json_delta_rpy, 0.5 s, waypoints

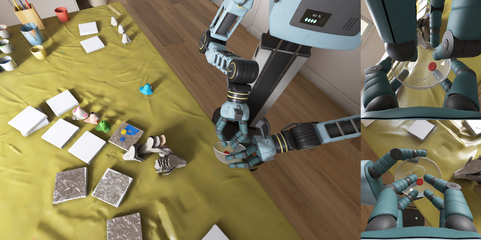R 452 -188 886, 61 10 -78, 9 -99 -6, 11, tips 19 -14 131, 19 13 131, -19 13 131, -19 -13 131. L 484 -171 856, 33 -85 -42, -77 1 -64, 92, tips 18 55 132, 19 -54 132, -19 -34 132, -19 34 132. Camera 754 -287 1426, -52 -11 -84, -26 96 3

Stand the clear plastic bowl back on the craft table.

{"right": {"position": {"x": 7.2, "y": 6.6, "z": -0.8}, "rotation": {"roll": -3.6, "pitch": 2.0, "yaw": 8.4}, "thumb": {"thumb_x": 0.0, "thumb_y": -0.3, "thumb_z": -0.2}, "index": {"index_x": 0.0, "index_y": 0.9, "index_z": -0.1}, "middle": {"middle_x": 0.0, "middle_y": 0.9, "middle_z": -0.1}, "ring": {"ring_x": 0.0, "ring_y": -0.9, "ring_z": -0.1}}, "left": {"position": {"x": 1.0, "y": 0.5, "z": 0.9}, "rotation": {"roll": 0.5, "pitch": -0.9, "yaw": -2.0}, "grip": 0.69, "thumb": {"thumb_x": -0.2, "thumb_y": -10.5, "thumb_z": 1.7}, "index": {"index_x": 1.0, "index_y": 15.5, "index_z": 1.8}, "middle": {"middle_x": 1.0, "middle_y": 13.8, "middle_z": -2.1}, "ring": {"ring_x": 1.0, "ring_y": -14.3, "ring_z": -2.2}}}
